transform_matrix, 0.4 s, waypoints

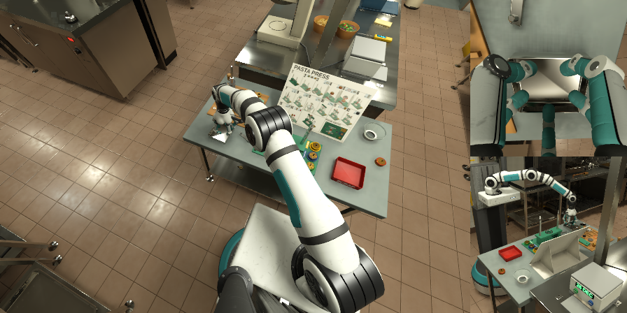R 543 520 63, 0 0 -100, -54 84 0, 56, tips 0 -36 147, 34 -11 147, 21 29 146, -21 29 147, -34 -11 147. Base. Camera 2 217 889, 43 19 -88, 41 -91 0
matrix: -0.845 -0.535 0.001 0.543 -0.535 0.845 -0.003 0.520 0.001 -0.004 -1.000 0.063; gripper: 0.056; thumb: 0.000 -0.036 0.147; index: 0.034 -0.011 0.147; middle: 0.021 0.029 0.146; ring: -0.021 0.029 0.147; little: -0.034 -0.011 0.147
base: 0.000 0.000 0.000

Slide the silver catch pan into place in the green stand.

matrix: -0.845 -0.535 0.001 0.543 -0.535 0.845 0.002 0.522 -0.002 0.001 -1.000 0.051; thumb: 0.000 -0.034 0.148; middle: 0.022 0.031 0.146; ring: -0.020 0.028 0.147; little: -0.035 -0.011 0.146
base: -0.001 0.000 0.000
